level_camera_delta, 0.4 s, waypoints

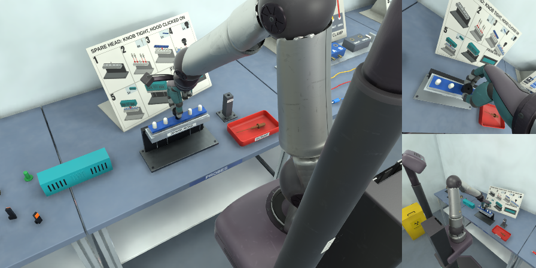R -66 627 721, 2 100 -9, -30 9 95, 22, tips 14 28 124, 24 64 125, 6 65 125, -10 43 56, -22 41 51. Base. Camera 1657, 1 71 70, 100 -1 0

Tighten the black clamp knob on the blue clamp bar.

R499500501500597499485t501515496i499495499m500492498r500500500l500500500 B500500500
